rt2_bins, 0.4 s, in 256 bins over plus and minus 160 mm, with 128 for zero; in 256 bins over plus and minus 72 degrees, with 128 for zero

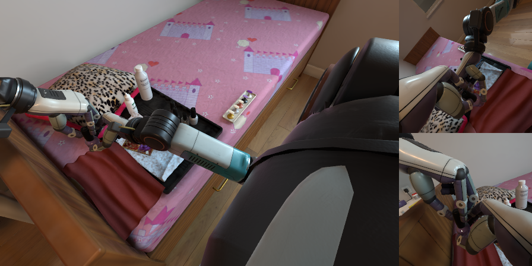R 516 -109 190, 41 73 -54, 88 -47 4, 23, tips 16 27 121, 24 65 123, 6 65 122, -8 28 65, -17 31 57. L 514 -109 237, 6 7 -100, 23 97 8, 13, tips 14 -34 121, 24 -62 123, 7 -61 122, -8 -29 71, -16 -30 61. Camera 117 -58 615, 36 -47 -81, -79 -61 0

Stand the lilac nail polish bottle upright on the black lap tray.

0 128 128 128 128 128 128 232 128 128 128 128 128 128 128 128 128 128 128 128 128 128 128 128 128 128 124 125 183 255 129 124 126 128 130 127 128 131 127 128 129 124 128 127 126
